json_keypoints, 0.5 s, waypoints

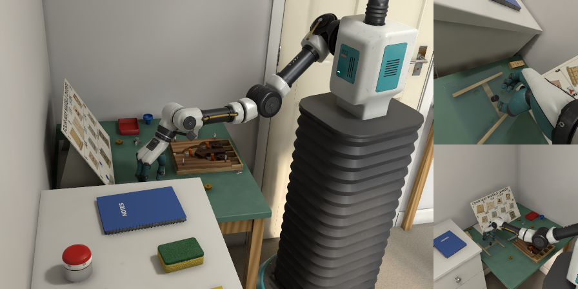R 679 -151 79, 0 0 -100, 96 28 0, 32, tips 15 23 125, 24 71 125, 6 70 125, -10 40 66, -21 39 60. Base. Camera 1178 1113 978, -44 -76 -49, -88 47 6
{"arm": {"points": [678.8, -151.2, 199.3, 653.3, -158.2, 79.4, 703.7, -143.8, 79.3], "thumb": [14.8, 23.2, 124.6], "index": [23.5, 70.7, 125.4], "middle": [6.0, 70.4, 125.4], "ring": [-10.0, 40.1, 66.0], "little": [-21.5, 38.8, 59.8]}, "base": [0.0, 0.0, 0.000]}

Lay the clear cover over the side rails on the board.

{"arm": {"points": [675.6, -149.9, 158.6, 651.1, -156.7, 38.5, 701.3, -142.7, 38.8], "thumb": [15.5, 23.6, 124.6], "index": [23.5, 69.9, 125.4], "middle": [6.0, 69.9, 125.3], "ring": [-10.1, 40.2, 65.3], "little": [-21.2, 39.3, 59.4]}, "base": [-0.1, 0.1, -0.001]}
